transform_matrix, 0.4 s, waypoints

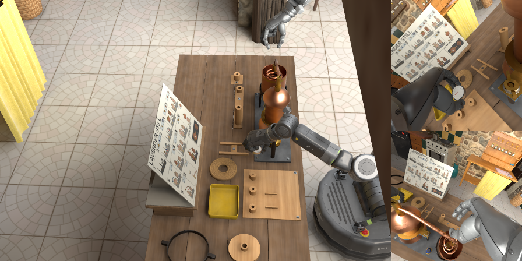R 527 -215 415, 3 32 -95, 99 -14 -1, 27, tips 15 25 125, 24 68 125, 6 67 125, -10 41 66, -21 39 60. L 646 124 171, 2 -1 -100, -91 42 -2, 32, tips 14 -22 124, 24 -69 125, 7 -69 125, -10 -43 56, -22 -42 51. Base. Camera 910 1281 1636, -2 -66 -75, -99 9 -5
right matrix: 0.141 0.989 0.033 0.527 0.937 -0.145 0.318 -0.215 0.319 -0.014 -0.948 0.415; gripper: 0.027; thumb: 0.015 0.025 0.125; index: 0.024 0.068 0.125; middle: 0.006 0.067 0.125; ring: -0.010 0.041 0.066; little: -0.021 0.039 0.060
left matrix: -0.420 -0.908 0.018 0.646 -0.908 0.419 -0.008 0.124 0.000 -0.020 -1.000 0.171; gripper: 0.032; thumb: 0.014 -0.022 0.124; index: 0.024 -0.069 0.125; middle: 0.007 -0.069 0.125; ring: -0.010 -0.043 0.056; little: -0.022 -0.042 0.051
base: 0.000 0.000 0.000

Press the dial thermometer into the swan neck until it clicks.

right matrix: 0.141 0.989 0.033 0.527 0.937 -0.145 0.317 -0.215 0.319 -0.014 -0.948 0.415; index: 0.024 0.067 0.125; ring: -0.010 0.041 0.065; little: -0.021 0.039 0.059
left matrix: -0.421 -0.907 0.013 0.608 -0.907 0.421 -0.009 0.065 0.002 -0.015 -1.000 0.301; gripper: 0.017; thumb: 0.018 -0.049 0.116; index: 0.022 -0.055 0.121; middle: 0.006 -0.055 0.120; little: -0.021 -0.042 0.051
